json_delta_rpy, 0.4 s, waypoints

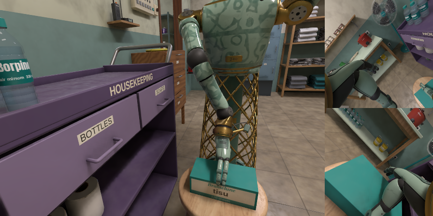R 353 -12 519, 1 0 -100, 100 -5 1, 81, tips 13 -31 89, 18 110 90, 3 111 91. L 349 54 1031, 0 0 -100, -100 0 0, 81, tips 13 10 103, 18 -89 104, 3 -89 105. Camera 850 -16 914, -88 -36 -32, -36 93 -6

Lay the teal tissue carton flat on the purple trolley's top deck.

{"right": {"position": {"x": 0.0, "y": 0.0, "z": -8.0}, "rotation": {"roll": 0.0, "pitch": 0.4, "yaw": 0.3}, "thumb": {"thumb_x": 0.0, "thumb_y": 2.9, "thumb_z": 2.8}, "index": {"index_x": -0.1, "index_y": -3.7, "index_z": 2.0}, "middle": {"middle_x": 0.0, "middle_y": -2.5, "middle_z": 1.4}}, "left": {"position": {"x": 0.1, "y": 0.8, "z": 0.2}, "rotation": {"roll": 0.1, "pitch": 0.0, "yaw": 0.0}}}
